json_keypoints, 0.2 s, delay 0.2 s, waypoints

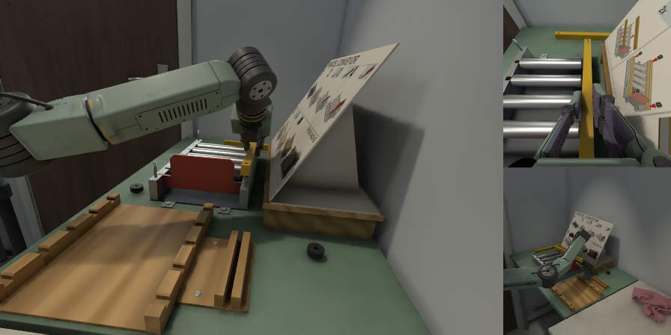R 868 183 92, -3 72 -70, 100 4 0, 17. Base. Camera 932 -431 268, -10 93 -36, 99 13 7
{"arm": {"points": [871.4, 97.1, 176.1, 849.1, 182.2, 92.4, 886.3, 183.8, 92.4]}, "base": [0.0, 0.0, 0.000]}

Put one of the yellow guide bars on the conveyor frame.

{"arm": {"points": [871.7, 96.4, 173.7, 853.5, 181.5, 89.8, 881.5, 182.6, 89.7]}, "base": [-0.4, 0.5, 0.000]}
